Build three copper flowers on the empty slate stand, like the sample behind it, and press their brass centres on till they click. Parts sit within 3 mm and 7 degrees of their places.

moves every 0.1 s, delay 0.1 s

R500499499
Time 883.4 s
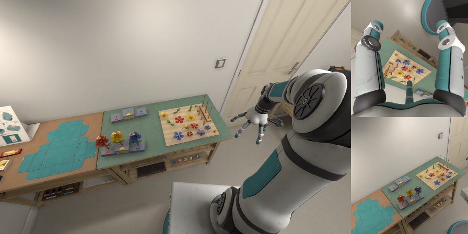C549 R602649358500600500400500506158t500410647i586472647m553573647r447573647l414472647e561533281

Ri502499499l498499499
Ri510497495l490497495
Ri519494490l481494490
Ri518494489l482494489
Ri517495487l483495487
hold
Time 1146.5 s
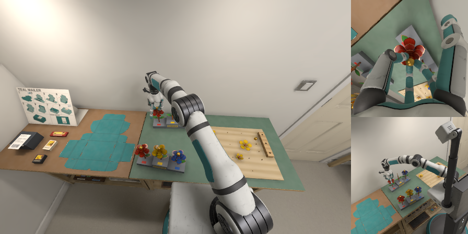C549 R467673420500600500600500499017t500484646i594470643m510514647r491513646l406470643e513585332

Rt500499500m500501500r500501500
Rt500499500m500501500r499501500
Rt500499500m501501500
Rt500498500m501501500r499501500
Rt500497500m502502500r498502500
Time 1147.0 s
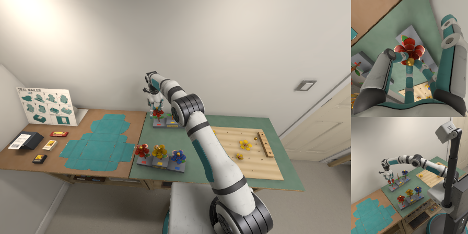C549 R467673420500600500600500499020t500482646i594470643m511515647r489514647l406470643e512585332

Rt500498500
Ri507498496m501502500r499502500l493498496
Rt500499501i511496493r499502500l488496492
Ri512496492l487496491
Ri511496492l489496491
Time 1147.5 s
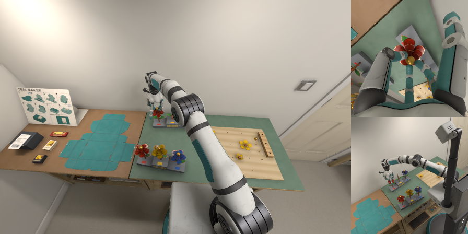C549 R467673420500600500600500499026t500479646i602467638m513517647r488517646l398467638e513585332

Ri508497493l492497493
Ri505498495
Rl497499497
R502497498t500504500i503499497m497497500r502498500
R502493497t500505500m496495500r503496500
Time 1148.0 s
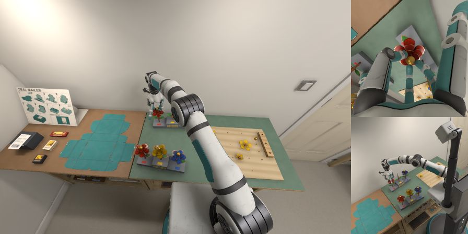C550 R467673420500600500600500499027t500479647i608465633m513517647r487517646l388464630e513585332

R502492497t500505500
R502493498t500506500i504499496m496495499r503496500
Rt500504500r503496500
R501497499t500500499m499499499r503496500
Rr503496499
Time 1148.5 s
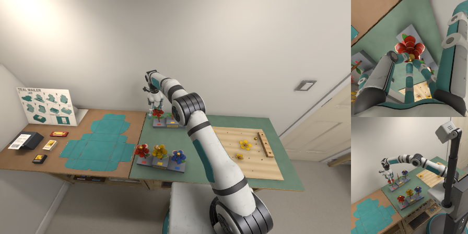C549 R467671420500600500600500499012t500486647i609465633m508512647r491512647l388464629e513583331

Rt500514492i502499498m493490493r507491493l501500501
Rt500501500i504499496m500499500r501499500l499500500
R501501499t500501502m499498501r500500501
R502504498t500505497i503499498m495494496r506494496l502501502
R502508497t500499501i504499496m499501501r500502501l501500501
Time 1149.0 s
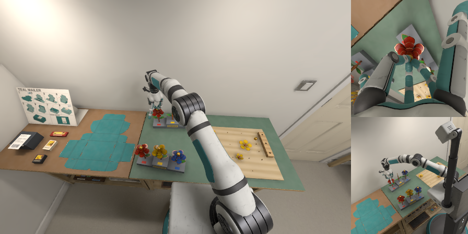C549 R467671420500600500600500499005t500490646i609465633m508509646r493507646l387463629e513583331

R502510497t500502499i503499497m498499499r502499499
R503514497t500504498i499500500m497498498r503498498l502500501
R503515497i497501503l502501502
Ri496501503l503501502
Ri497501503l503501503
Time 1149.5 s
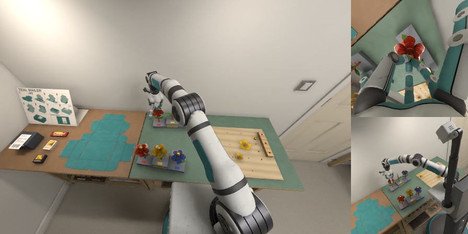C549 R467672420499600501600501499005t500490645i609465632m507509646r493508645l390464631e512583332

Rl503501503
Ri499500501
R501510498t500500499m499500500r501500500l501500501
R501501499t500486502i502499498m507511502r492512502l498499498
R500493499t500472502i505499496m513520501r485523502l496499496
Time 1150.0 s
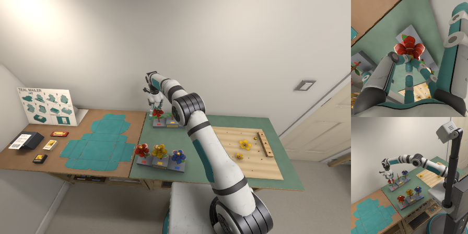C549 R467672420500600500600500499009t500487645i608465634m508510645r492509645l392465634e513584332

R501484499t500470502i505498495m515523501r482526502
R506474496t500478500m514520500r486520500
R516469493l495498496
R527474490i501500499
R538487488500501500500
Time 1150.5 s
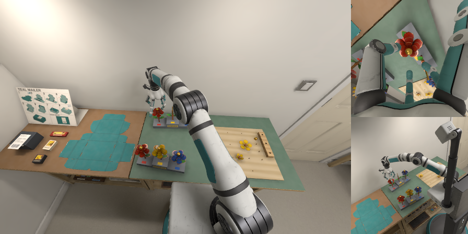C549 R471662418500600500600500499073t500455647i612463629m525535647r474536647l390464632e517574328

R546499485
R550505483
R552507483
R553508483
R553508483500501499500
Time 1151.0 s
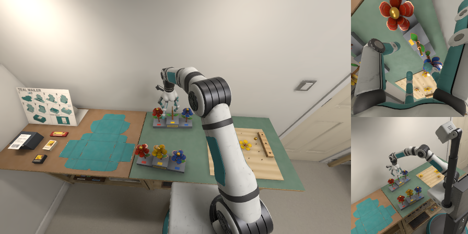C549 R497663411500600500600500499075t500454647i613463629m527537647r473537647l387463629e529558321

R553507483
R552507483500501500500
R552508483
R552508483
R552509483
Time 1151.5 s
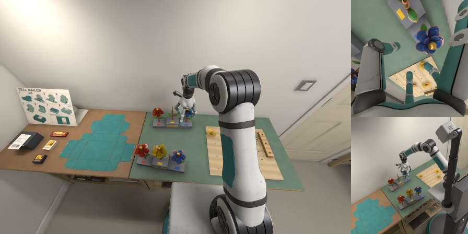C549 R524668402500600500600500497075t500454647i613463629m527537647r473537647l387463629e541550316

R552511483500501499500
R551514483
R550517483
R550517484500501500500
R550517484
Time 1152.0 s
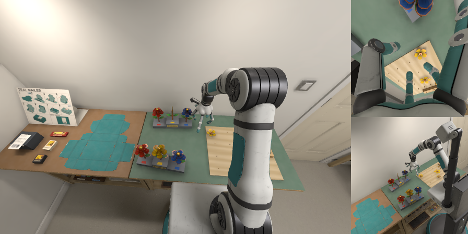C549 R552676393500600500600500496075t500454647i613463629m527537647r473537647l387463629e552548314

R550517483
R550517483
R550518483500501499500
R550518484
R550517484
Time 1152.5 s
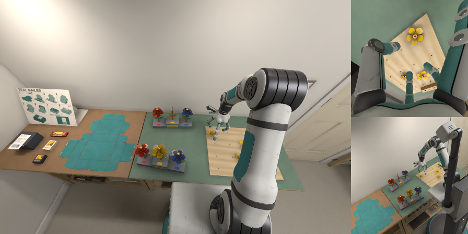C549 R578686385500600500600500495075t500454647i613463629m527537647r473537647l387463629e564551315

R550517484
R550517483500501500500
R549517484
R549517484
R549518484
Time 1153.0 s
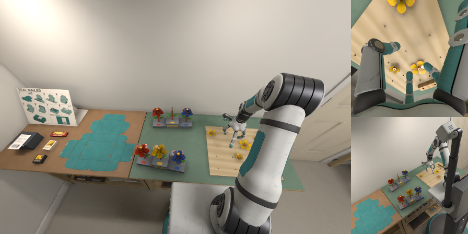C549 R605695377499600500600501494075t500454647i613463629m527537647r473537647l387463629e578557316

R550517484500501499500
R545518485
R536520488
R524519491
R511516495
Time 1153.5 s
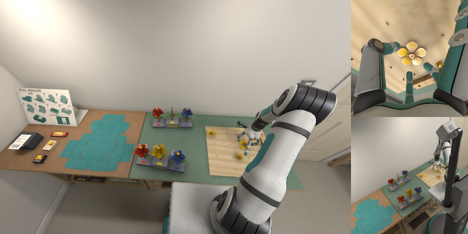C549 R629707369500600500600500493075t500454647i613463629m527537647r473537647l387463629e591566316

R503510498
hold
hold
R499499499
hold
hold
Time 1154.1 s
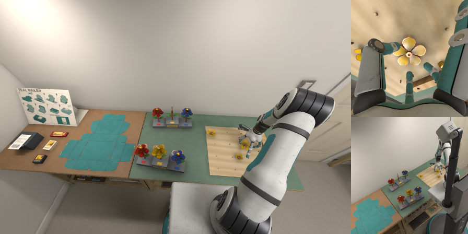C549 R630710369500600500600500493075t500454647i613463629m527537647r473537647l387463629e592567317

hold
R498500500
hold
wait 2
R499503499
R498507499
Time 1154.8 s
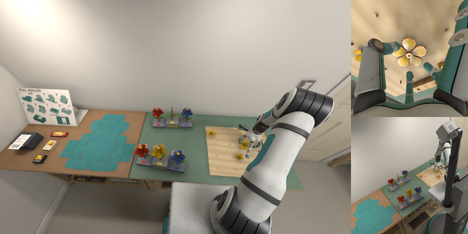C549 R630711369500600500600500493075t500454647i613463629m527537647r473537647l387463629e592568318

R498510499
R499511500
R500509499
R500506499
hold
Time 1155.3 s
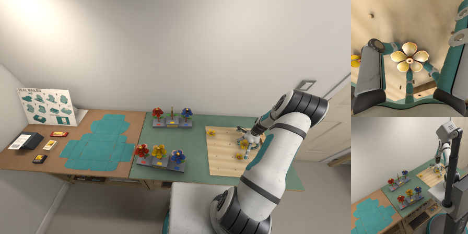C549 R629716369500600500600500493075t500454647i613463629m527537647r473537647l387463629e593571319

hold
hold
Rt500504500m498497500r502497500
Rt500508500m496494500r504494500
Rt500510500m494492500r506492500
Rt500511500m494491500r506491500
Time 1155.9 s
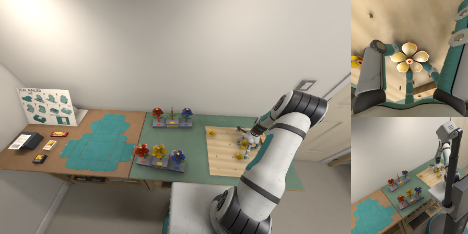C549 R629716369500600500600500493062t500462647i613463629m523532647r477532647l387463629e594572320

Rt500506500m497496500r503496500
Rt500506500m497495500r503495500
Rt500504499m497495499r504495499
Rt500505498i499500501m498497499r503497499l501500501
Rt500508497i496501504m496495498r504495498l506502505
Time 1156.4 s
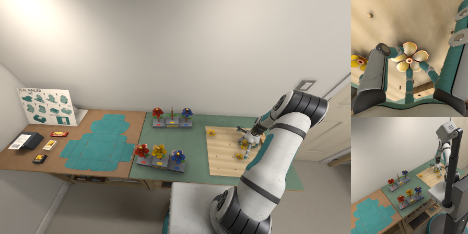C549 R630716369500600500600500493049t500469647i612463629m519527647r480527647l387463629e594571320

Ri494502505
Ri494502505l506502505
Ri494502505l506502505
Ri494502505l506502505
Ri494502504l506502504
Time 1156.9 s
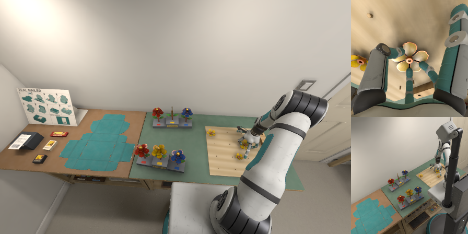C549 R629716369500600500600500493049t500469646i604466636m519527647r480527647l397466637e593571320

Ri494502504l506502504
R499497499i495502503l505502503
R499488499i494502503l505502503
R497476500
R491466502i496501502l504501502
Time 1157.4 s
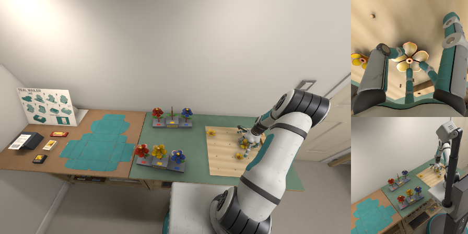C549 R629711369500600500600500493049t500469646i595469642m519527647r480527647l404469642e592568318

R479465506
R465471512500499500500
R455478516
R451480518
R450479518
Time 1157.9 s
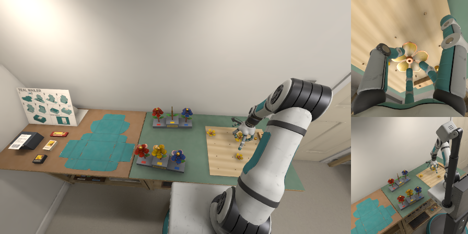C549 R610696377501600500600499494049t500469646i593470643m519527647r480527647l407469643e579557316

R450479517500499501500
R451479517
R451480517500499500500
R451480518
R451480518
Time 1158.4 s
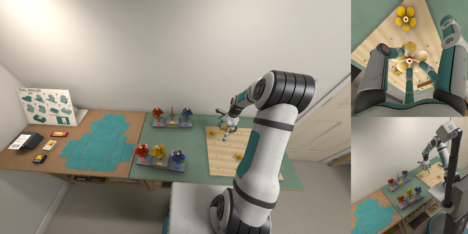C549 R583686386501600500600499495049t500469646i593470643m519527647r480527647l407469643e564552316

R451479518500499501500
R451479517
R451479517
R451479518
R451480518500499501500
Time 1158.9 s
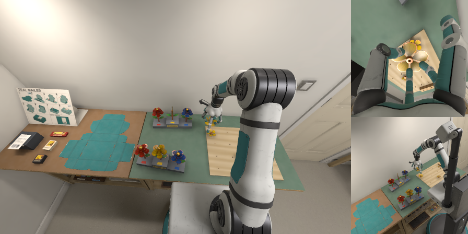C549 R556675397501600500600499496049t500470646i593470643m519527647r480527647l407469643e552550315

R452480518
R452479517
R452479517500499500500
R452480517
R452480517
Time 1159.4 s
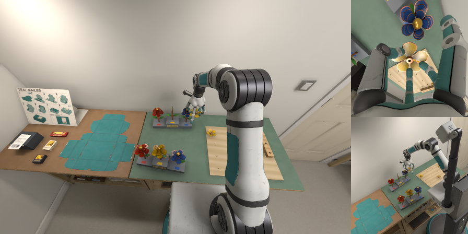C549 R530664407501600500600499498049t500470646i593470643m519527647r480527647l407469643e541552318

R452479518501499501500
R452479518
R453481517
R456486515
R463497513500499501500
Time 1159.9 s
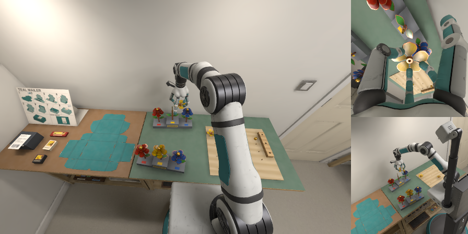C549 R504655416501600500600499499049t500470646i593470643m519527647r480527647l407469643e531560323

R471511510
R482519506
R492518502
R499511500
hold
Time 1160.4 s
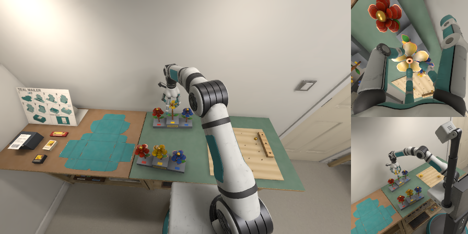C550 R495662420500600500600500500049t500470646i593470643m519527647r480527647l407469643e526567327

hold
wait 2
R502499498
R503499498
hold
R502498499
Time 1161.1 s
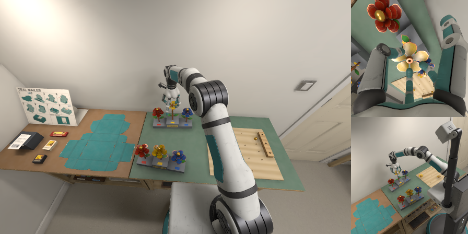C549 R495663420500600500600500500049t500470646i593470643m519527647r480527647l407469643e527567327

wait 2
R501499498
R501501498
R501502498
R501504498
R501504498
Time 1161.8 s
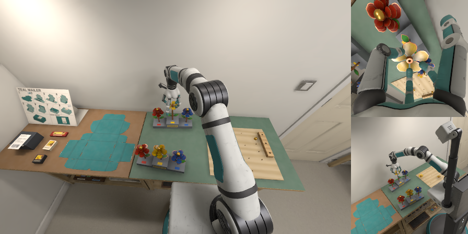C549 R495663419500600500600500500049t500470646i593470643m519527647r480527647l407469643e526567328

R501505498
R501504499
R501504499
R501504499
R502504498
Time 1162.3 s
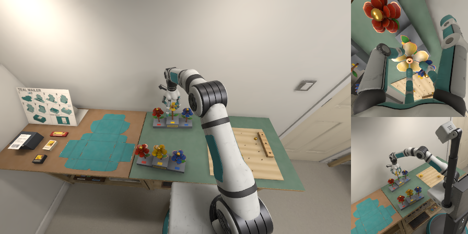C550 R495667419500600500600500500049t500470646i593470643m519527647r480527647l407469643e526569328

R502504499
R501504499
R501504499
R501504499
R501504499
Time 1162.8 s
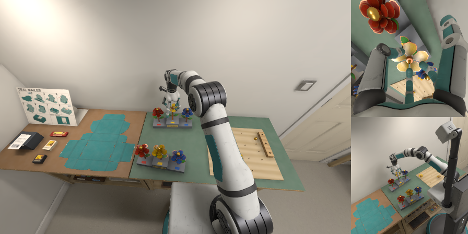C549 R495670419500600500600500500049t500470646i593470643m519527647r480527647l407469643e526570329

R501505498
R501505498
R501504499
R501504499
R501504499
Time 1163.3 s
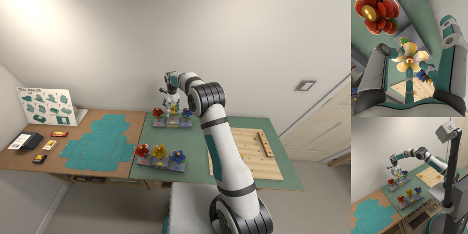C550 R495673419500600500600500500049t500470646i593470643m519527647r480527647l407469643e526571330

R501504499
R501503499
hold
hold
R501499498
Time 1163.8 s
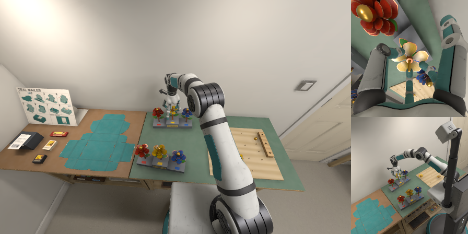C549 R495675419500600500600500500049t500470646i593470643m519527647r480527647l407469643e526572330

Rt500504499i503499499m498497499r502497499l497499498
Rt500497499i511497493m501501499r499501499l489497494
Rt500492500i515495490m504504500r497505500l484495490
R501499499t500491500i515495489m504506500r496506500l488496491
Rt500493501m504505501l491497492
Rt500497500i505498495l493498494
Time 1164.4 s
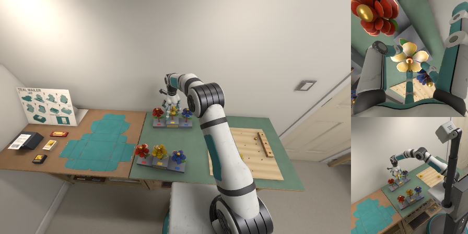C549 R495675419500600500600500500062t500461646i611464631m523532647r477532646l393465634e526572330

Rm501501500
Rl497499497
Ri501500499
hold
hold
R501491499t500502500m499498500r501498500
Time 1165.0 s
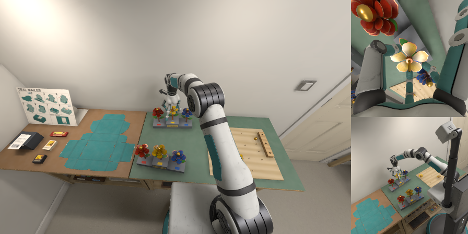C549 R495675419500600500600500500065t500460646i613463629m524533647r476533646l387463629e526572330

R503481498i499500501l501500501
R510472496500502500500t500505499i496501503m497496499r503496499l505502504
R519470493500505500500t500500501i501500500m499500500r500499500l501500500
R532479489500508500500l499500499
R542492486500511500500t500499501
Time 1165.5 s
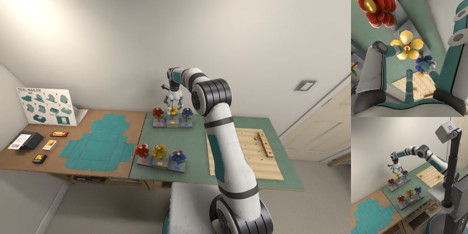C549 R503663417500600500600500493059t500462647i613463629m522531646r478530646l389464630e530563325

R548504484500512500500m501500500
R550512483500513500500
R551515482500513499500
R551515483500513499500
R550516483500513500500
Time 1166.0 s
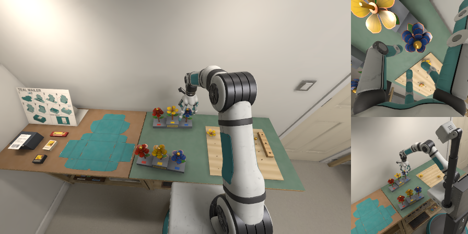C549 R529670409500600500595500469060t500462647i613463629m523531646r477530646l387464629e541555321

R550518483500513500500
R547524484500512500500
R542531486500511500500
R538537487500510500500
R537539487500509499500
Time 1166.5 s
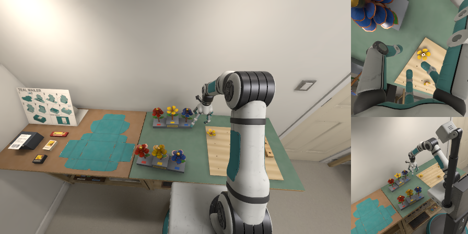C549 R553685401499600500586501449060t500462647i613463629m523531646r477530646l387464629e551556323

R536539487500509499500
R535539487500509500500
R532536489500508500500
R527532491500507500500
R516523494
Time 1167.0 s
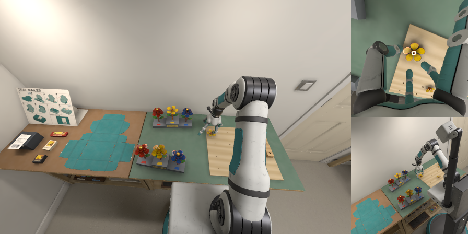C549 R570705395500600500577500436060t500462647i613463629m523531646r477530646l388464629e560565329

R507515497
R502506499501500499500
hold
R500499499
hold
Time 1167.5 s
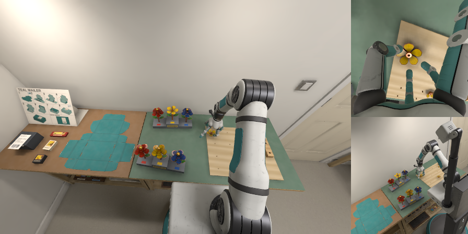C549 R572710395500600500576500436060t500462647i613463629m523531646r477530646l388464629e561568331

hold
hold
R500499499
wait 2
R499502499
R499506499500501500500
R500509499
R500510500
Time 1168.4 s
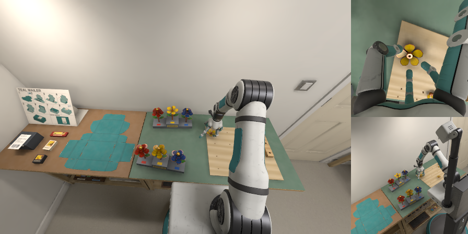C549 R571712395500600500576500435060t500462647i613463629m523531646r477530646l388464629e561569332

R500507499
R500504499
R501501499
hold
hold
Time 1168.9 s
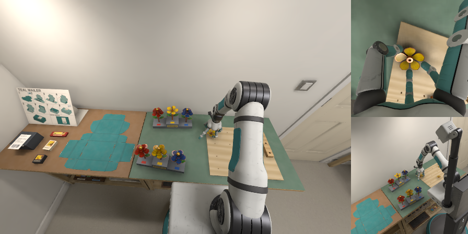C549 R571715395500600500576500435060t500462647i613463629m523531646r477530646l388464629e561571333

hold
Rt500505499m498498500r502498500
Rt500508499m496495500r504495500
Rt500511499m494492500r506493500
Rt500505500m494491500r506492500
Rt500504500m497496500r503496500
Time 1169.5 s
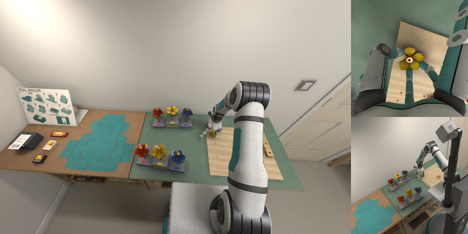C549 R571715395500600500576500435043t500472646i613463629m518524647r482524647l388464629e561571333

Rt500503501m497496500r503496500
Rt500503499i498500501m498498499r501498499l501500501
Rt500504498i495502504m497496498r503497498l505502505
Ri494502505l506502505
Ri495502504l506502505
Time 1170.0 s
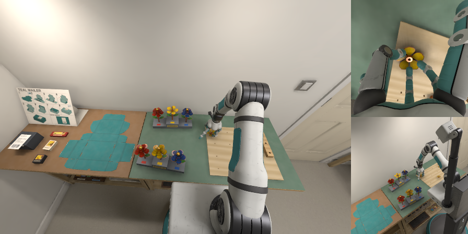C549 R571715395500600500576500435038t500474646i609465632m516522647r484522646l391465633e561571333

Ri495502504l505501504
Ri495502504l506502504
hold
R500496499i496501503l504501503
R500488499i495501503l504501502
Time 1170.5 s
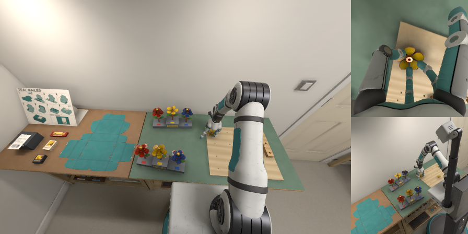C549 R571714395500600500576500435038t500474646i602467637m516522647r484522646l399467639e561571333

R497477500500499500500i495501503
R492467501500498500500
R484461505500495500500
R474460508500493500500
R467460510500492500500
